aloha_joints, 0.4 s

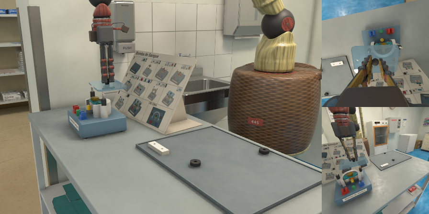R joints 37 34 20 67 0 60 -9, 596 -424 205, -2 1 -100, -47 -88 0, 22. Torso joints 313. Camera 1337 393 401, -76 -58 -28, -61 79 0
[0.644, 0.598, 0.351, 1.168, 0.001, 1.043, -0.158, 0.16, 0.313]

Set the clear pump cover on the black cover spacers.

[0.685, 0.701, 0.306, 1.053, -0.012, 1.094, -0.289, 0.09, 0.313]
